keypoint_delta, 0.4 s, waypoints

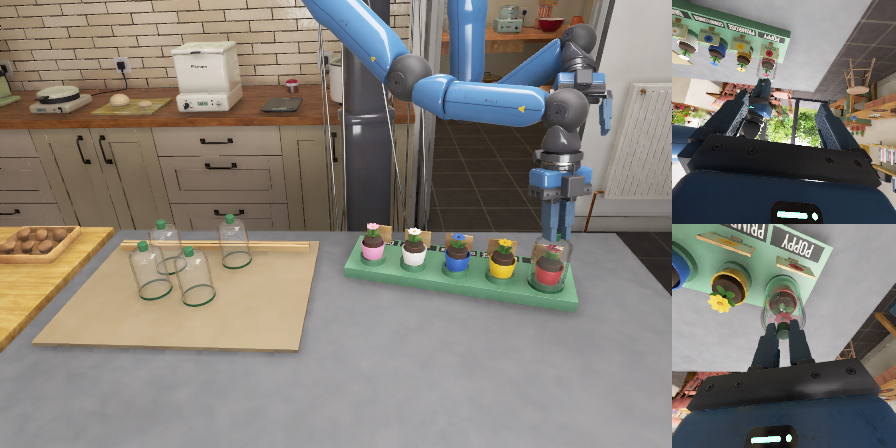R 397 453 728, 4 97 -24, 98 1 19, 18. L 511 324 952, -18 67 -72, 97 0 -24, 94. Base. Camera 1487, -2 50 87, 100 4 0

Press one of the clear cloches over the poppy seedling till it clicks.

R495524501502502509483503505 L502501495499502501499501501 B500500500
